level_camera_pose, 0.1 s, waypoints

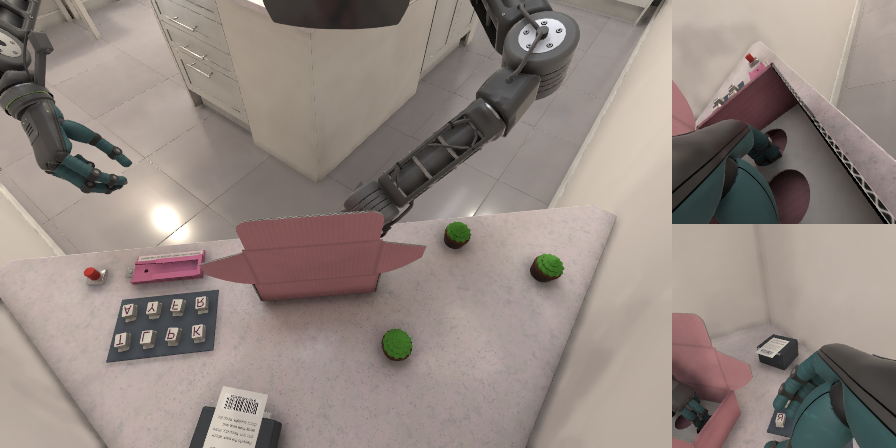R -369 414 384, 62 78 6, 11 0 -99, 30, tips 15 24 124, 24 69 125, 7 69 125, -10 40 66. L -42 646 320, 2 100 -7, 99 -2 11, 81, tips 14 1 125, 24 -95 125, 6 -94 125, -10 -42 57. Base. Camera 666, 0 83 55, 100 0 0
R408603346562578506511500401030t500500500i500500500m500500500r500500500 L490661330502600493599498511081t500500500i500500500m500500500r500500500 B500500500

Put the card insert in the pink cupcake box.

R408604346562578507511500401030m500501500 L489661330502600493599499511067t500498500i500501500m500501500r500501501
